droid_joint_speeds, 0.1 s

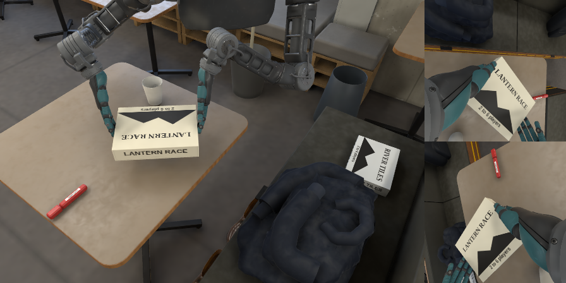R joints -36 40 43 135 82 -85 99, 349 -342 865, 24 90 -37, 32 -44 -84, 30, tips 55 104 74, 26 144 97, 4 154 102, -18 145 97. L joints 30 0 -59 117 22 -93 152, 364 -203 869, 7 -92 -38, -40 -38 84, 30, tips 55 -104 74, 27 -144 96, 4 -154 102, -18 -144 98. Torso joints 229. Base. Camera 1127 -215 1507, -68 10 -72, 15 99 0

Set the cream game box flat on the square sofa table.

[-0.02, -0.02, 0.03, 0.01, 0.01, -0.02, -0.02, 0.84, 0.000, 0.000, 0.000, -0.001, 0.013, -0.008, 0.000, 0.000, 0.000, 0.000, 0.000, 0.000, -0.01, -0.01, -0.01, 0.00, -0.01, 0.00, 0.01, 0.85, 0.000, 0.000, 0.000, 0.000, 0.000, 0.000, 0.000, 0.000, 0.000, 0.007, -0.012, -0.001, 0.000, 0.057, -0.048, -0.52]
